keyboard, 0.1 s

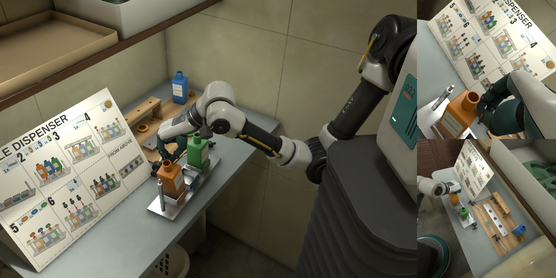R -102 653 721, -11 99 0, -99 -11 9, 0, tips 17 44 122, 23 53 125, 6 48 124, -11 43 56, -22 42 51. Base. Camera 808, 0 63 77, 100 0 0

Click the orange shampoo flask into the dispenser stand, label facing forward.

> r1 thumb 0 1 0
